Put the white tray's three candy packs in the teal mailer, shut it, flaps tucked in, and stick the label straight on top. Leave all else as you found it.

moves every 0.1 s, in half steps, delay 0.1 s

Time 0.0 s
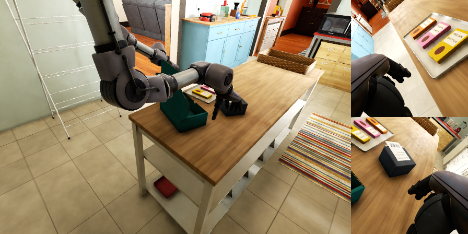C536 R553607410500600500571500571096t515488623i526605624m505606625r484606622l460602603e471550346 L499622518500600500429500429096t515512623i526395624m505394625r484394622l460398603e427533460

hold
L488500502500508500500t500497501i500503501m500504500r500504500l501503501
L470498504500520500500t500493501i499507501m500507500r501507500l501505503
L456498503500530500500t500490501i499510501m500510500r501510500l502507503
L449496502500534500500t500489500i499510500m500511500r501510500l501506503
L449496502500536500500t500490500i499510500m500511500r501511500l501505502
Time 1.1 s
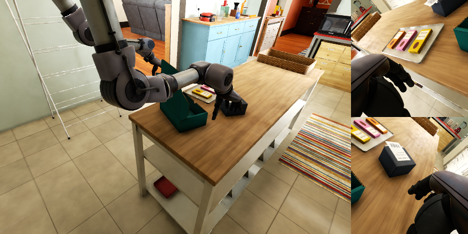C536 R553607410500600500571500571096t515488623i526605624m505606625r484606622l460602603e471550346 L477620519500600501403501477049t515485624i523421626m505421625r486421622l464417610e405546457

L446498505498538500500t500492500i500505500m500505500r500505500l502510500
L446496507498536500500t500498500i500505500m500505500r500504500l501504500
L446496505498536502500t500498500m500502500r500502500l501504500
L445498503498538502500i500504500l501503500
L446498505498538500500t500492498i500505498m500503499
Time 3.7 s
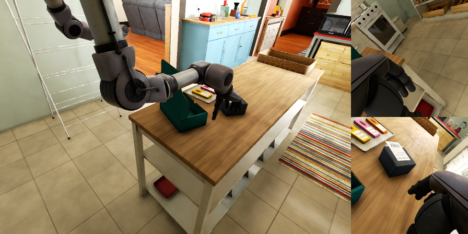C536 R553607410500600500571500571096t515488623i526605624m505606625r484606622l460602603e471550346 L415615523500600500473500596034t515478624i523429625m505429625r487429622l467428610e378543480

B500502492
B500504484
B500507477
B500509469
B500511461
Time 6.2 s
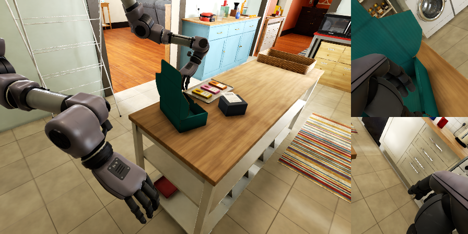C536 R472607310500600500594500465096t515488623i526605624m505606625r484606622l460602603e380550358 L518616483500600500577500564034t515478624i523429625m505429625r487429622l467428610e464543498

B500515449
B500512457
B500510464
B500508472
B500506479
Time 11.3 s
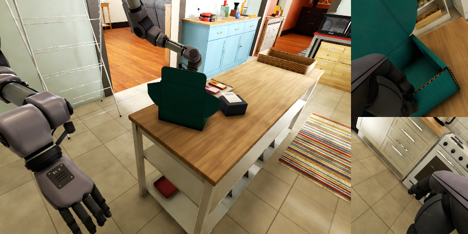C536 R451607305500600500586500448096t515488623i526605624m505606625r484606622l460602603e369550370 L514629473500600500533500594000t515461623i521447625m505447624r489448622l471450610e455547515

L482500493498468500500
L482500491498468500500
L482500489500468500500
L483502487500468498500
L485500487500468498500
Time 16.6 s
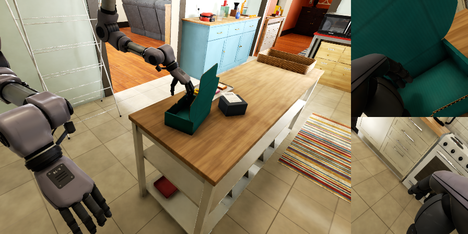C536 R451607305500600500586500448096t515488623i526605624m505606625r484606622l460602603e368552369 L510616458500600500409500541075t515498625i525409626m505408626r485408622l463408608e415552499

Re495520495 Le496520503
Re495524495 Le496524501
Re493526493 Le498528500
Re492528491 Le498532502
Re492532489 Le498534502
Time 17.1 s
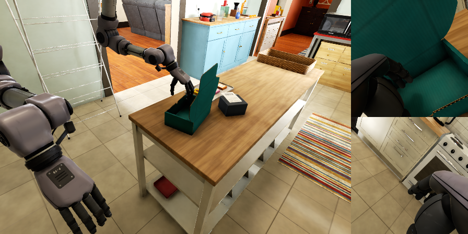C536 R451607305500600500586500448096t515488623i526605624m505606625r484606622l460602603e366559368 L510615458500600500409500541075t515498625i525408626m505408626r485408622l463408608e414559499

Re494534489 Le498538500
Re493534487 Le500540500
Re493534487 Le502540500
Re493534485 Le502540500
Re495536485 Le504542497
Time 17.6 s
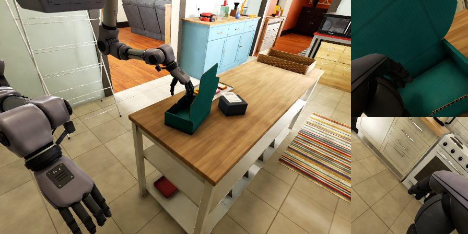C536 R451607305500600500586500448096t515488623i526605624m505606625r484606622l460602603e365569365 L510616458500600500409500541075t515498625i525408626m505408626r485408622l463408608e413569499

Re495534485 L502498500e504542497
Re497534482 Le505542497
Re497534482 Le505544497
Re497534482 Le507544495
Re498534480 Le509546494
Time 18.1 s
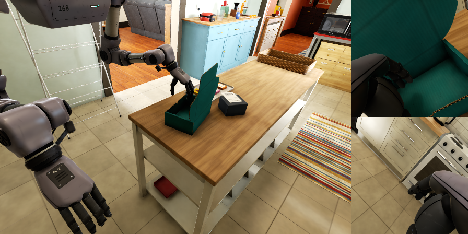C536 R451607305500600500586500448096t515488623i526605624m505606625r484606622l460602603e364578360 L510615458500600500409500541075t515498625i525408626m505408626r485408622l463408608e414581498

Re498534480 L500500500e511546494
Re498532478 Le511546492
Re500532478 Le513546491
Re500530478 Le515546491
Re500530478 Le516546491
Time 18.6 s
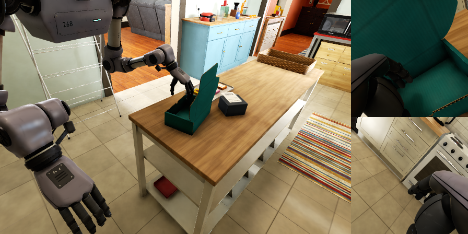C536 R451607305500600500586500448096t515488623i526605624m505606625r484606622l460602603e363587354 L510615458500600500409500541075t515498625i525408626m505408626r485408622l463408608e417594496

Re502530477 Le518546488
Re500524482 L500502500e516538489
Re501518484 Le515530491
R500502500e502514487 Le511524494
Re500512490 Le511520494
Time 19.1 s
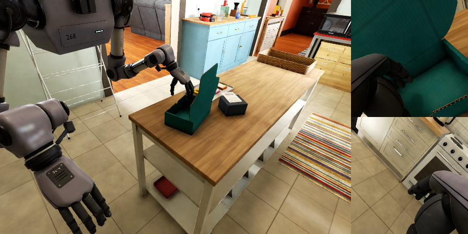C536 R451607305500600500586500448096t515488623i526605624m505606625r484606622l460602603e363593350 L510616458500600500409500541075t515498625i525408626m505408626r485408622l463408608e420602494

hold
Re501506494 Le505510497
L500502500
hold
hold
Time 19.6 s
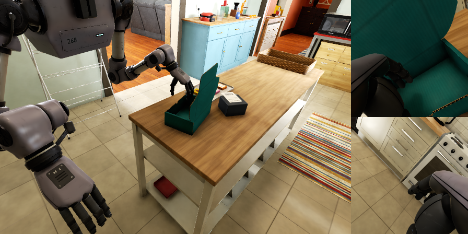C536 R451607305500600500586500448096t515488623i526605624m505606625r484606622l460602603e364595348 L510616458500600500409500541075t515498625i525408626m505408626r485408622l463408608e422606493

hold
L511500516500490500500
L525498532500480500500
L536496548500474500500
L544496559500468500500
L547498564500464500500
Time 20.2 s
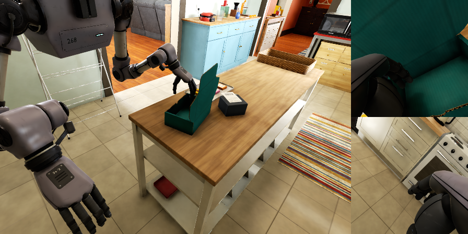C536 R451607305500600500586500448096t515488623i526605624m505606625r484606622l460602603e364595348 L516615466500600500404500526075t515498625i525408626m505408626r485408622l463408608e431604511

L546500566502464500500
L546500568502464500500
L544500569500464500500
L545504573500464500500
L543504571500464498500
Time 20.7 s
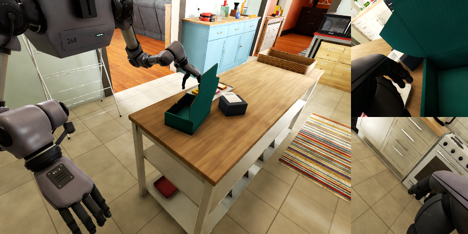C536 R451607305500600500586500448096t515488623i526605624m505606625r484606622l460602603e364595348 L529615485499600500400499493075t515498625i525408626m505408626r485408622l463408608e448587540

L540506568500464498500
L539508564500464500500
L536508558500464500500
L531510555502464500500
L526512550502464500500
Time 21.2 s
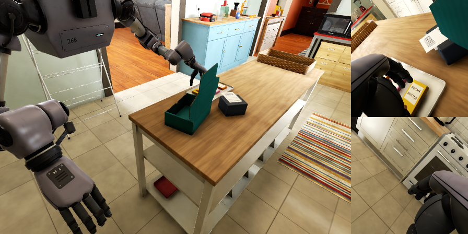C536 R451607305500600500586500448096t515488623i526605624m505606625r484606622l460602603e364595348 L539617502500600500409500459075t515498625i525408626m505408626r485408622l463408608e460571553

L523514544500464500500
L519514535500464500500
L514516528502464500500
L507520515502466500500
L501518506502470500500
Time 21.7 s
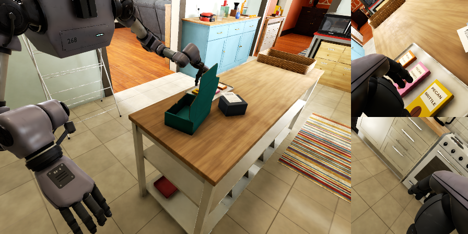C536 R451607305500600500586500448096t515488623i526605624m505606625r484606622l460602603e364595348 L545621512500600500426500433075t515498625i525408626m505408626r485408622l463408608e461577547

L500512502502482500500
L500504500500494500500
hold
hold
L503512504
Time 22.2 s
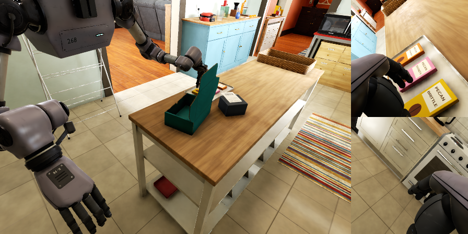C536 R451607305500600500586500448096t515488623i526605624m505606625r484606622l460602603e364595348 L545623513500600500436500423075t515498625i525408626m505408626r485408622l463408608e460584540

L506528511
L509544516
L510554518
L507556513
L504552507
